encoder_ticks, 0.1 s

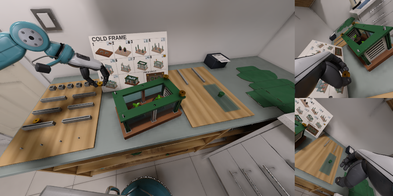R joints 91 83 -33 114 92 -99 24, 433 -410 1112, 0 0 -100, 100 10 0, 33, tips 15 23 125, 24 71 125, 6 71 125. L joints 98 68 -72 110 102 -67 -14, 504 251 970, 0 0 -100, -56 83 0, 18, tips 15 -29 124, 24 -61 125, 7 -64 125. Torso joints 204. Base. Head 6 49. Camera 191 8 1254, 66 7 -75, 10 -100 0
3085,2991,1677,3341,3092,922,2321,33,15,23,125,24,71,125,6,71,125,3166,2816,1227,3303,3203,1282,1890,18,15,-29,124,24,-61,125,7,-64,125,204,0,0,2048,2113,2603

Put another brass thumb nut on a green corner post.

3086,2991,1678,3340,3093,921,2321,33,15,23,125,24,71,125,7,71,125,3207,2790,1225,3394,3164,1281,2043,4,15,-41,121,23,-56,123,6,-58,123,204,0,0,2048,2114,2601
